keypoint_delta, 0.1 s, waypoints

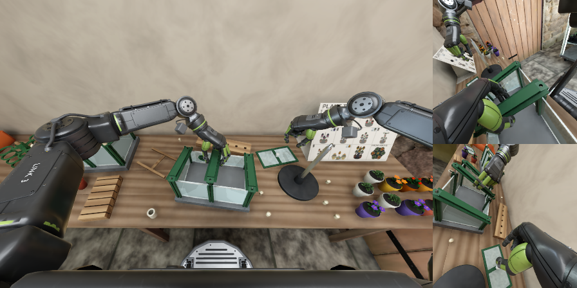R 296 416 370, -1 100 0, -85 -1 53, 15, tips 15 25 124, 15 67 126, 6 44 74, -10 40 66, -21 39 59. L -7 457 313, -3 95 -30, -99 1 13, 38, tips 15 -20 125, 24 -72 126, 6 -73 125, -10 -43 56, -22 -42 51. Base. Head 0 49. Camera 649, 0 75 66, 100 0 0

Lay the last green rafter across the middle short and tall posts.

R499499499497501504505501499t500501501i500500500m500500500r500500499l499500500 L499507501515500498485500502t501489498i499507499m500505498r500501500l500500500 B500500500 E501500
